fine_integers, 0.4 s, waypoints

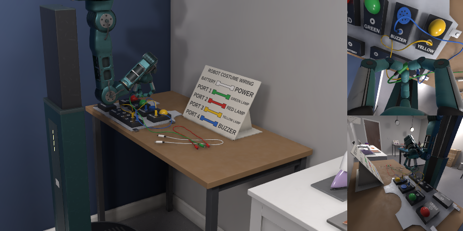R 333 113 131, 1 20 -98, -17 -97 -20, 12, tips 0 -15 136, 14 8 136, -11 7 136. Base. Camera -753 -1921 825, 50 80 -33, 85 -53 0
33349,11303,13123,-29330,2566,39,1249,0,-1459,13597,1368,790,13585,-1149,663,13610,0,0,0

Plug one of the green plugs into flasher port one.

24544,16165,9122,-29893,-4327,1820,0,0,-1248,13455,967,889,13385,-648,263,13210,18,0,-3
